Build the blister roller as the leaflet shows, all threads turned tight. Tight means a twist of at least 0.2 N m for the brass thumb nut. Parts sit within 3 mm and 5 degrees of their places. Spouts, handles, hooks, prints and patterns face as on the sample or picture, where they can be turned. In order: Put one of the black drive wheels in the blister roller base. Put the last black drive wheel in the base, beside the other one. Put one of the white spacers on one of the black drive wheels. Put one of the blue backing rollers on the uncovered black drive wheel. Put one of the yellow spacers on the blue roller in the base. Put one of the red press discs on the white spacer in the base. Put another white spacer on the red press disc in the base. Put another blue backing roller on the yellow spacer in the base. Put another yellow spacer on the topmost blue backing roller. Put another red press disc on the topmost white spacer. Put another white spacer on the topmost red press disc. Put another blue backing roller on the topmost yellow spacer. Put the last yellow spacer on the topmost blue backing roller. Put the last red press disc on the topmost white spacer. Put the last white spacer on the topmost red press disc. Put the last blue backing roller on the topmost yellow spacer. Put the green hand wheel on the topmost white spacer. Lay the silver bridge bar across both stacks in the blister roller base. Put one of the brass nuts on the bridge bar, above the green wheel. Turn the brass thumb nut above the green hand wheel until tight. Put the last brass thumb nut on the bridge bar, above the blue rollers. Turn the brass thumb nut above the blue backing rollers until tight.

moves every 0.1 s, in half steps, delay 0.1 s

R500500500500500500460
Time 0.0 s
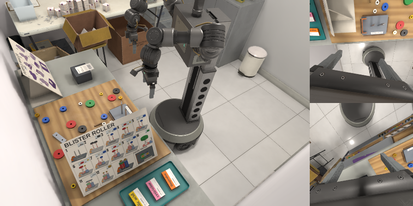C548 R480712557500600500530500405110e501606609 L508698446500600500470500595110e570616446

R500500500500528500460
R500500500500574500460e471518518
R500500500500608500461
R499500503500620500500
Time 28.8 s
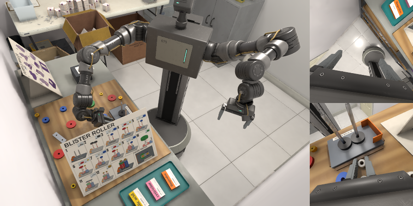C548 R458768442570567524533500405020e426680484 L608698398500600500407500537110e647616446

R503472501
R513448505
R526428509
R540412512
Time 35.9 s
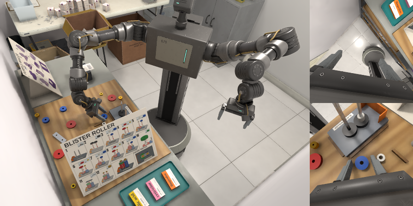C548 R445768452557582504507500400054e409671504 L607698398500600500407500537110e647616446

hold
R500500500500500500460
R500500500500500500460
R500500500500500500460
hold
R500500500500500500461
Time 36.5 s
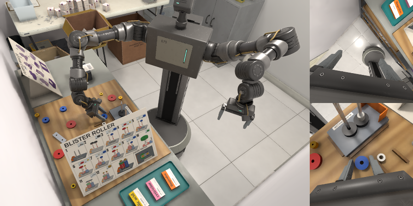C548 R445768452557582504507500400038e409672504 L607698398500600500407500537110e647616446

hold
R500496500
R501484502
R503468501500502500500
R512440504500504500500
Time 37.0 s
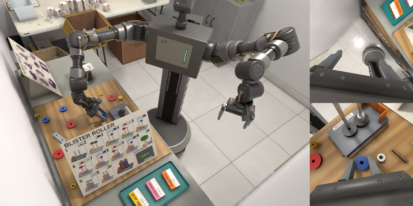C548 R445767452557582504507500400037e409671504 L607698398500600500407500537110e647616446

R526416506500508500500e483462538
R543402510500512500500e479462548
R557404512500514500500
R568410514500518500500
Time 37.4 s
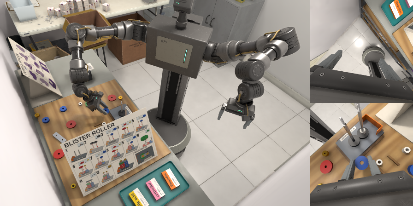C548 R450753453557582501502500400037e406664511 L607698398500600500407500537110e647616446

R576418516500520500500
R579434516502522499500
R576450516501520497500
R557480512501514497500
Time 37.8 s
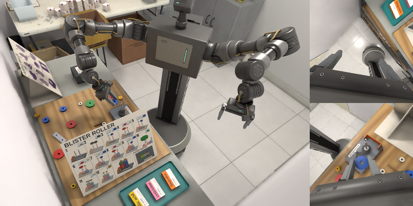C548 R464736456556582493489500401037e404658519 L608698398500600500407500537110e647616446

R533502506499508498500
R514510503500504500500
R503506501500502500500
hold
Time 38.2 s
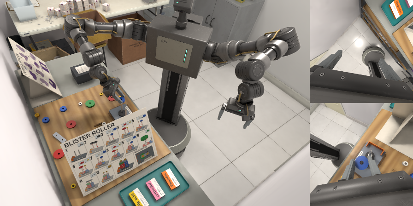C548 R473735458556582489481500402037e403659519 L608698398500600500407500537110e647616446

hold
hold
R500504500
R499510498
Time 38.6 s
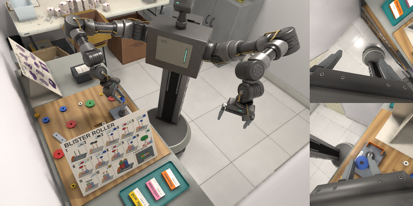C548 R473735458556582489481500402037e403659519 L608698398500600500407500537110e647616446

R499516498
R500518500
R500524500
R500530500
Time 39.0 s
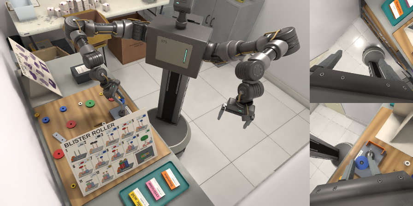C548 R472738458556582489481500402037e403660519 L607698398500600500407500537110e647616446

R500538500e502516489
R500548500e500520490
R500566500e501534484
R501580502e502544482
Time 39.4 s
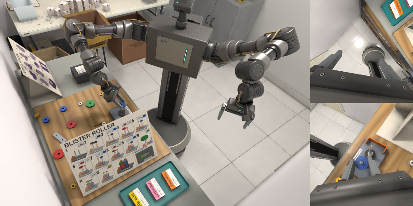C548 R472747458556582489481500402037e403664517 L608698398500600500407500537110e647616446

R500576500e502542482
R500560500e501534487
R498538501e501524494
R499524503
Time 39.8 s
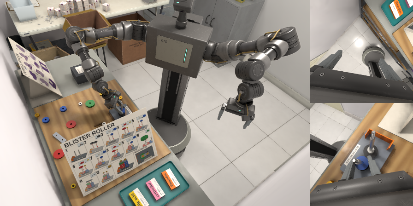C548 R473759458556582489481500402037e404672513 L607698398500600500407500537110e647616446

R500510500
hold
R500500500
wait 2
R500500500500500500510
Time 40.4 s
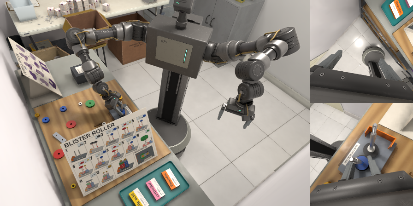C548 R473762458556582489481500402037e404674513 L607698398500600500407500537110e647616446

hold
hold
hold
R500492500
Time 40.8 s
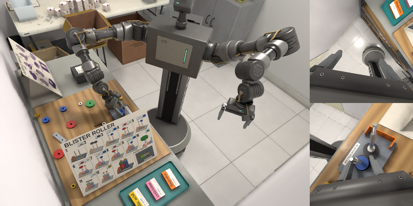C548 R472762458556582489481500402047e404674513 L607698398500600500407500537110e647616446

R500476500
R500448500
R501420502
R501400502
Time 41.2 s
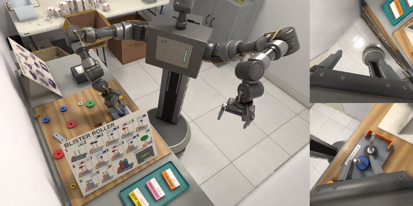C548 R472758458556582489481500402047e404671514 L607698398500600500407500537110e647616446

R501394502
R495412506500500500489
R486440515500502500500
R469474533502506499500e483484553
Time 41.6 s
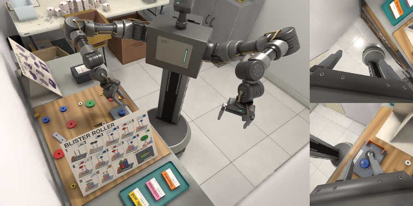C548 R472737459556582488481499402039e403661519 L608698398500600500407500537110e647616446

R447500558502510499500e475504577
R430522575500514500500e467520605
R424534581500514500500e469530614
R425542582500514500511
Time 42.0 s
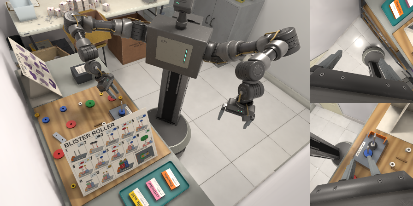C548 R461738470555582484473499404036e398661534 L607698398500600500407500537110e647616446

R426546580500514500500
R428550578500514500500
R428552576500512500500
R430558575503512501500
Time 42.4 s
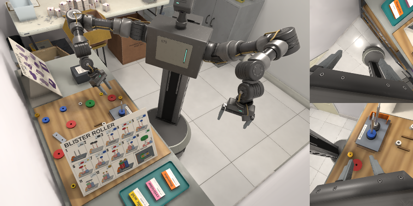C548 R448746484554582479465499406047e394669557 L607698398500600500407500537110e647616446

R435562568503512501500
R450556554501510502489
R469546536
R484530516500504500500
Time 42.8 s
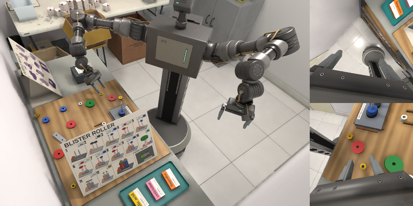C548 R435757497552582476458500409047e395677573 L607698398500600500407500537110e647616446

R495514503500502500500
R498504501
hold
hold
